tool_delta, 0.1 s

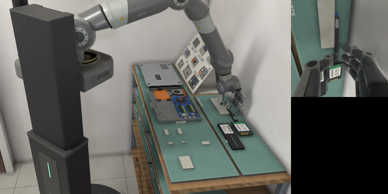R 477 752 1226, 39 92 10, 91 -40 15, 12, tips 0 -18 176, 30 17 178, 0 17 178, -30 17 178. Base. Camera 837, 2 51 86, 100 -5 0

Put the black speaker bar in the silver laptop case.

R498503501496500500501t500500500i500500500m500500500r500500499 B500500500
